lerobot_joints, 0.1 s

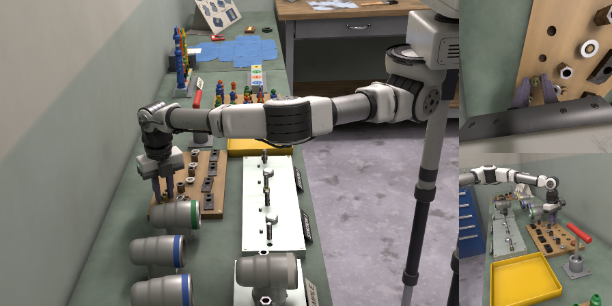R joints -38 97 103 77 80 78 24, 849 10 31, 0 -1 -100, -87 -50 0, 23. Torso joints 624. Base. Camera 600 1145 746, 6 -88 -46, -100 -4 -5
{"j1.pos": -38.4, "j2.pos": 96.7, "j3.pos": 103.1, "j4.pos": 76.6, "j5.pos": 79.9, "j6.pos": 78.3, "j7.pos": 23.6, "grip.pos": 21, "t1.pos": 623.9, "forward.pos": 0.0, "left.pos": 0.0, "turn_left.pos": 0.0}

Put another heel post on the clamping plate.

{"j1.pos": -38.4, "j2.pos": 96.7, "j3.pos": 103.1, "j4.pos": 76.6, "j5.pos": 79.9, "j6.pos": 78.3, "j7.pos": 23.6, "grip.pos": 0, "t1.pos": 623.9, "forward.pos": -0.1, "left.pos": -0.1, "turn_left.pos": 0.0}
